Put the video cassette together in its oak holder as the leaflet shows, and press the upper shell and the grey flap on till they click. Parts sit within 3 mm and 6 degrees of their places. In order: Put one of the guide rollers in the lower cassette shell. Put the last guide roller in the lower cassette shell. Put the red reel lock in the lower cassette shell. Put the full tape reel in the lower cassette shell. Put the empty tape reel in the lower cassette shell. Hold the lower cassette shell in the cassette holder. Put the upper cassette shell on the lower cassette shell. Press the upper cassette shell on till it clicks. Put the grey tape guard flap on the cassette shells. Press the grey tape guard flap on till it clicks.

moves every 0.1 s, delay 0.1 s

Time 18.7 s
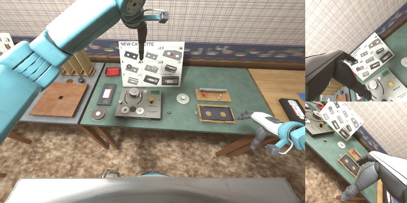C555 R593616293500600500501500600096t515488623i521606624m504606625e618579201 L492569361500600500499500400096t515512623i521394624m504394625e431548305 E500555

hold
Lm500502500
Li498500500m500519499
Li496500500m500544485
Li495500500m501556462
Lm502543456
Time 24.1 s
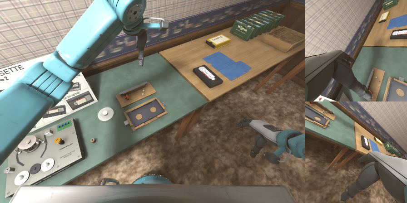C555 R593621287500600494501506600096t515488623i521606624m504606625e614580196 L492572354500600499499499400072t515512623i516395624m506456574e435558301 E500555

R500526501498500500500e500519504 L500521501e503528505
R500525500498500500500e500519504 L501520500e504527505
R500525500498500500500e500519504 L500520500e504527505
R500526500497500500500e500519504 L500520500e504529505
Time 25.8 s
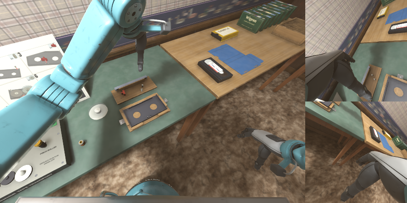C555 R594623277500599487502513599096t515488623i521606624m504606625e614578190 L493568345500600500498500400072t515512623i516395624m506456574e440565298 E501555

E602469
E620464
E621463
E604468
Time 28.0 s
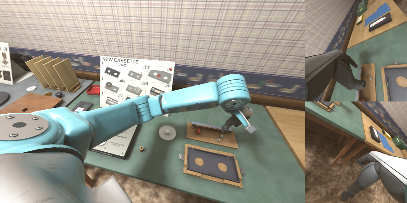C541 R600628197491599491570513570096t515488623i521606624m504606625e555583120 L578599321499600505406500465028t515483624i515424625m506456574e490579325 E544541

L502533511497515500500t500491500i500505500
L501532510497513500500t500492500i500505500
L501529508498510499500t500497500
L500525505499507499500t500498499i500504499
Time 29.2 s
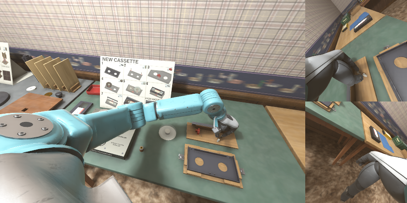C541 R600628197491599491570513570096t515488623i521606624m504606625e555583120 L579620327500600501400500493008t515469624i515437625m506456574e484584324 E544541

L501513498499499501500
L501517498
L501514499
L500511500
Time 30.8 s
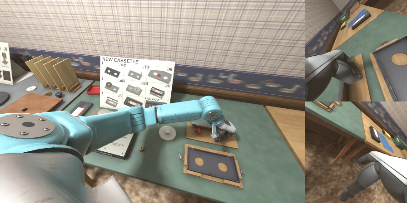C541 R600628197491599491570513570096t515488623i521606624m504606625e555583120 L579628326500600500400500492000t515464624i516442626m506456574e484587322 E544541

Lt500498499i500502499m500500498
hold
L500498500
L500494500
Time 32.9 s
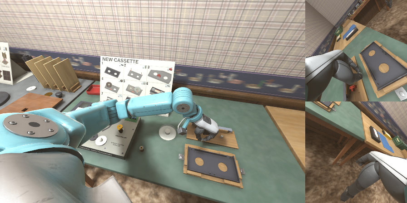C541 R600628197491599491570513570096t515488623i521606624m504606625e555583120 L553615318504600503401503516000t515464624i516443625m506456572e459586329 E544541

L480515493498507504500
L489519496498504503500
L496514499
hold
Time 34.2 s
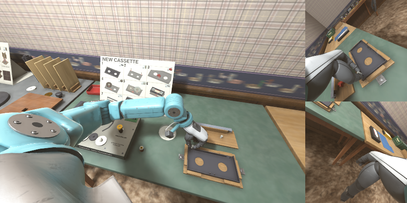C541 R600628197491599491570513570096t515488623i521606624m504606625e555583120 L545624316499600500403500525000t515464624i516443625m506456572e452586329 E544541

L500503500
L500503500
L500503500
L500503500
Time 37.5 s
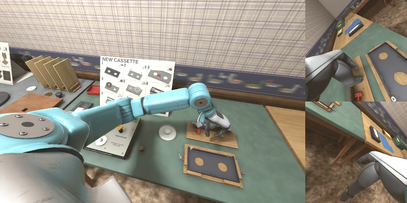C541 R600628197491599491570513570096t515488623i521606624m504606625e555583120 L566615323499600500400499505009t515470624i515436625m506456574e473583329 E544541

L536502514500493499500
L531507512501494499500
L522514508
L513517505501498500500
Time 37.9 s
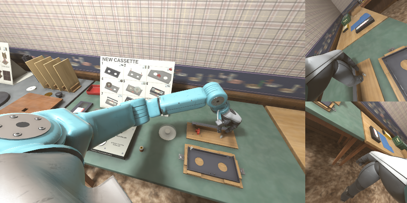C541 R600628197491599491570513570096t515488623i521606624m504606625e555583120 L583617330500600499400500493009t515470624i515436625m506456574e487581325 E544541

L505513502
hold
hold
L500500500
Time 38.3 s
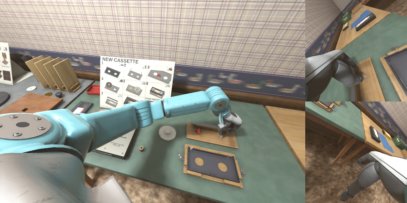C541 R600628197491599491570513570096t515488623i521606624m504606625e555583120 L585621331500600500400500492009t515470624i515436625m506456574e490581323 E544541

hold
L500504500
L500512500500500499500
L500516500
L500514501
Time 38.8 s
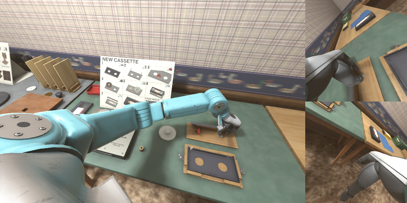C541 R600628197491599491570513570096t515488623i521606624m504606625e555583120 L585624331500600500400500492009t515470624i515436625m506456574e490582322 E544541

L500510500
L500507500
L500505500
hold
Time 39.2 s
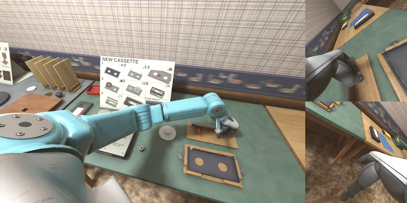C541 R600628197491599491570513570096t515488623i521606624m504606625e555583120 L585628331500600500400500492009t515470624i515436625m506456574e489584321 E544541

hold
Lt501498500i500502500
Lt500496500i500504500
hold
Lt500496500i500504500
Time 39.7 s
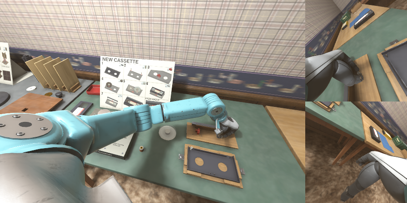C541 R600628197491599491570513570096t515488623i521606624m504606625e555583120 L585628331501600500400501492006t515468624i515438625m506456574e489584321 E544541

Lt500497500i500504500
Lt500497500
Lt500499500
Lt500499500m500500499
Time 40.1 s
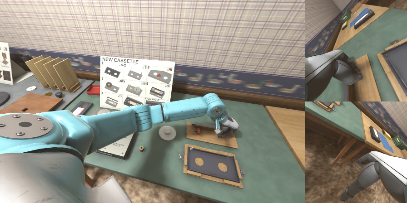C541 R600628197491599491570513570096t515488623i521606624m504606625e555583120 L585628331501600500400501492000t515465624i516442625m506456574e489584321 E544541

Lt500501500m500500501
Lt500499500i500502500m500500499
Lm500500499
Lm500500498
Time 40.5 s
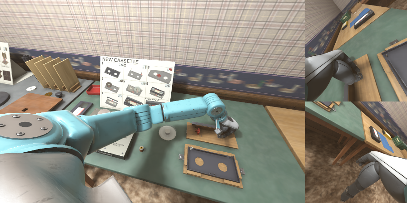C541 R600628197491599491570513570096t515488623i521606624m504606625e555583120 L585628331501600500400501492000t515465624i516443626m506456574e489584321 E544541

L500499500t500498499i500502499
L500497500m500500499
L500494500
L500488500t500498500m500500499
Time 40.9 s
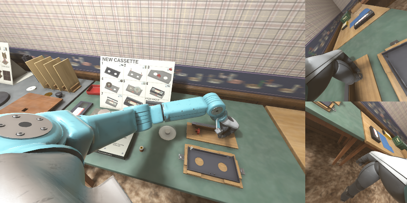C541 R600628197491599491570513570096t515488623i521606624m504606625e555583120 L585627331500600500400500492000t515464624i516444625m506456572e489584321 E544541

L500484500
L500489500
hold
hold
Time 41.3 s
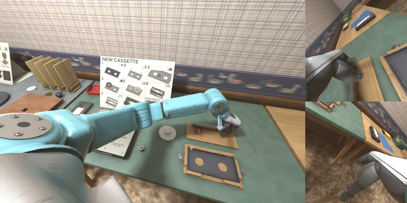C541 R600628197491599491570513570096t515488623i521606624m504606625e555583120 L585623331501600500400501492000t515464624i516444625m506456571e489583322 E544541

L500489498
L500479494
L499478482
L498485470499500501500e500499501
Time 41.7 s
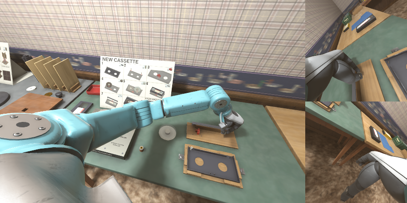C541 R600628197491599491570513570096t515488623i521606624m504606625e555583120 L585617329501600500400501492000t515464624i516444625m506456571e490581323 E544541

L498494462499501500500
L498500461500503500500
L498507463500505500500
L499511470500505500500
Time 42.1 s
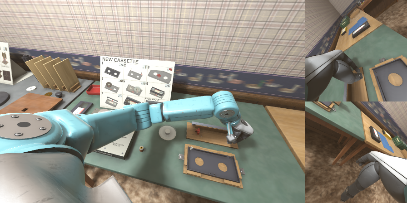C541 R600628197491599491570513570096t515488623i521606624m504606625e555583120 L584615313501600500400501494000t515464624i516444625m506456571e489583322 E544541

L499516480500503500500
L499518489500502500500
L500513495
hold
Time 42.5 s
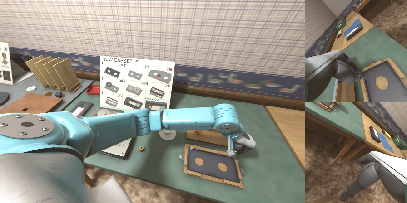C541 R600628197491599491570513570096t515488623i521606624m504606625e555583120 L583622306501600500400501499000t515464624i516444625m506456571e489587319 E544541

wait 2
L500501501
L500502501
L500503500
L500503500
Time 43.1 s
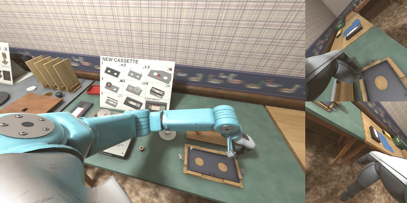C541 R600628197491599491570513570096t515488623i521606624m504606625e555583120 L583622306501600500400501499000t515464624i516444625m506456571e489588319 E544541

L500503500
L500503500
L500503500
L500503500
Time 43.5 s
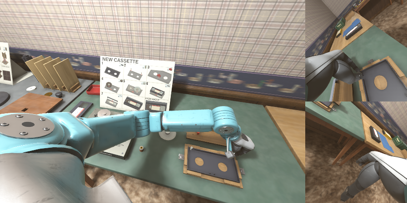C541 R600628197491599491570513570096t515488623i521606624m504606625e555583120 L583624306501600500400501499000t515464624i516444625m506456571e489588318 E544541

L500503500
L500503500
L500503500
L500503500
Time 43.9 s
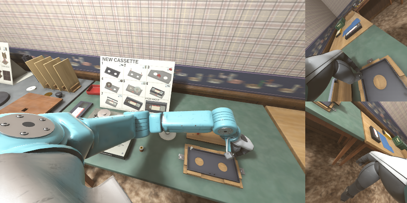C541 R600628197491599491570513570096t515488623i521606624m504606625e555583120 L583625306501600500400501499000t515464624i516444625m506456571e488588318 E544541

L500502500
hold
hold
Li500501500
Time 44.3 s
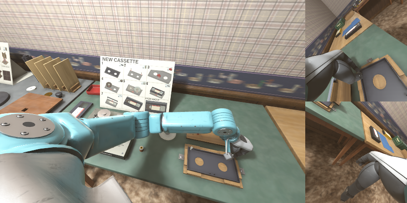C541 R600628197491599491570513570096t515488623i521606624m504606625e555583120 L583626306501600500400501499000t515464624i516444625m506456571e488589318 E544541

Lt500499500
Lt500501500i500499500
Lt500502500
Lt500502500i500498500
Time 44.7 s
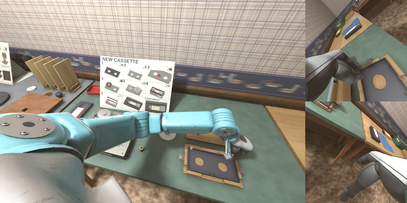C541 R600628197491599491570513570096t515488623i521606624m504606625e555583120 L583626306501600500400501499000t515465624i516443625m506456571e488589318 E544541

Lt500503500i499497500
hold
hold
hold
Li500499500
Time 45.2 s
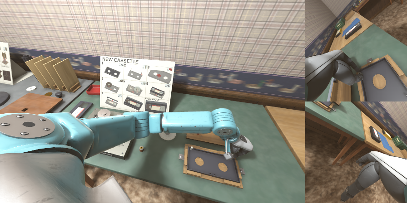C541 R600628197491599491570513570096t515488623i521606624m504606625e555583120 L583626306501600500400501499004t515468624i516440625m506456571e488589318 E544541

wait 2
L500497500i500499500m500500501
L500494500
L500489500m500500502
L499485501t500503500i499497500
L495480506500502499500t500507500i499492500m500500502
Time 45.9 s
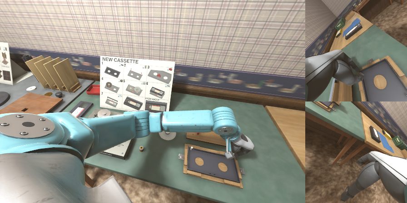C541 R600628197491599491570513570096t515488623i521606624m504606625e555583120 L583623306501600500400501499005t515468624i516440625m507456572e489588318 E544541

L489479513500505499500
L481484523501509499500
L475492532501513498500
L471498537502515498500
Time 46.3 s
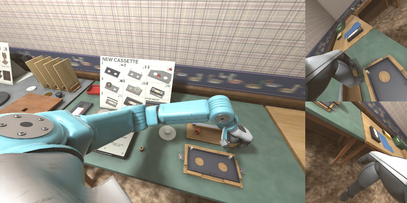C541 R600628197491599491570513570096t515488623i521606624m504606625e555583120 L579616311502600501400502506015t515474624i515432625m507456574e485585323 E544541

L470501538502515499500
L472499537501513501500
L475497534500511503500
L478500530499510503500
